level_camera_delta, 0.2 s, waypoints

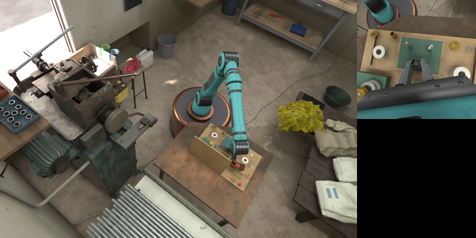R 507 1208 644, 14 87 48, 96 0 -28, 24. Base. Camera 2077, 10 82 56, 99 -13 0

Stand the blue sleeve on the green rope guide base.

R500520500500500500476 B499501500
